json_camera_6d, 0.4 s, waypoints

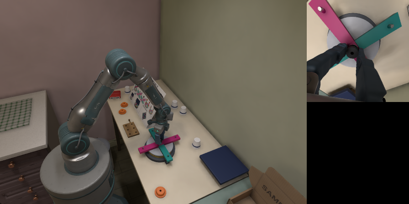R 48 230 1234, 0 79 61, 44 -55 71, 30. Base. Camera 1022, 0 -79 -61
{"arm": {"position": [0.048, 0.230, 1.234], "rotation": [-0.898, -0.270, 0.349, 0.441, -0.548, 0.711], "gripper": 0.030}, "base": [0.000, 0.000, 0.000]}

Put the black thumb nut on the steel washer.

{"arm": {"position": [0.054, 0.238, 1.226], "rotation": [-0.231, -0.595, 0.769, 0.973, -0.141, 0.184], "gripper": 0.000}, "base": [0.000, 0.000, 0.000]}
